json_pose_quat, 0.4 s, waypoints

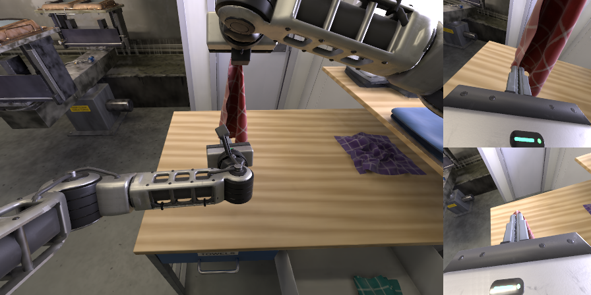R 560 -37 1238, 86 -4 -51, -4 -100 0, 2. L 543 -9 1001, 96 11 -26, 11 -99 0, 2. Base. Head 0 43. Camera 123 0 1360, 73 0 -68, 0 -100 0
{"right": {"position": [0.560, -0.037, 1.238], "rotation": [0.011, 0.870, -0.017, 0.493], "gripper": 0.002}, "left": {"position": [0.543, -0.009, 1.001], "rotation": [0.033, -0.793, -0.045, -0.607], "gripper": 0.002}, "base": [0.000, 0.000, 0.000], "head": [-0.002, 0.750]}

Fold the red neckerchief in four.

{"right": {"position": [0.555, -0.039, 1.235], "rotation": [0.000, 0.876, 0.004, 0.483], "gripper": 0.000}, "left": {"position": [0.531, 0.013, 1.013], "rotation": [-0.042, -0.792, 0.053, -0.606], "gripper": 0.000}}
